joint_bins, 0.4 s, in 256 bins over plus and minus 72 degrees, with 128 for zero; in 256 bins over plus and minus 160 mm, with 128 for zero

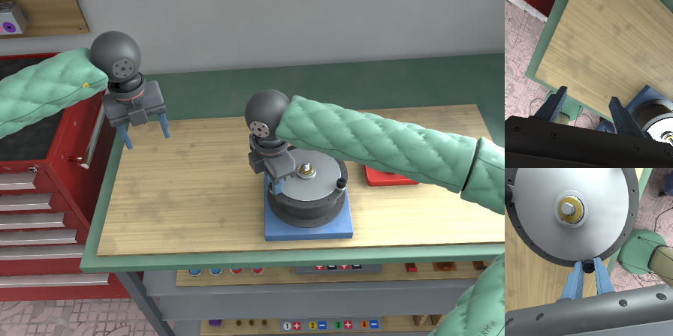R joints 128 55 -111 118 113 -90 128, 641 -258 155, 0 0 -100, -94 -35 0, 19. L joints 120 26 -97 94 -63 94 -99, 740 -3 249, 0 0 -100, 23 -97 0, 70. Torso joints 468. Camera 57 -214 930, 64 0 -77, -10 -99 -8

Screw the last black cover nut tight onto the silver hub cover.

126 128 131 128 128 127 111 78 128 128 128 128 128 128 128 163 127
